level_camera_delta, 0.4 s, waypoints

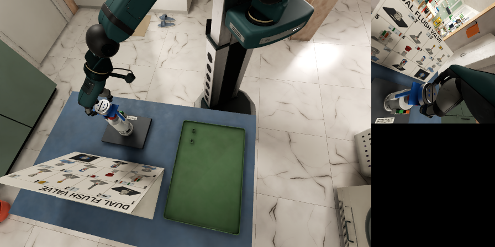R -326 496 290, -18 97 14, -66 -1 -76, 34, tips 14 12 125, 15 78 126, 6 44 69. Base. Camera 1582, -7 91 40, 100 7 0

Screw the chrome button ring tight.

R499501503447577471485t501505500i500496500m500500500 B500500500
